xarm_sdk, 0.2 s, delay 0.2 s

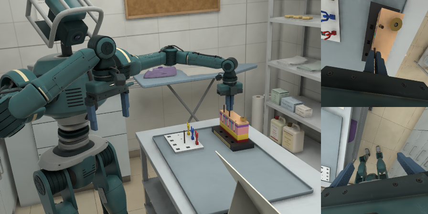R 396 -128 1229, 0 0 -100, 0 -100 0, 110. L 354 626 1022, 0 0 -100, 57 82 0, 4. Base. Camera 1110 -698 1573, -63 70 -33, 75 65 -6
right.set_servo_cartesian([396.3, -128.2, 1229.4, -180.0, 0.0, 0.0])
right.set_gripper_position(850)
left.set_servo_cartesian([353.7, 626.2, 1021.6, 180.0, -0.1, 145.1])
left.set_gripper_position(34)
base.move(0.0, 0.0, 0.0)

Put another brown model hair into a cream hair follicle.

left.set_servo_cartesian([353.7, 626.3, 1011.4, 180.0, -0.1, 145.1])
left.set_gripper_position(3)
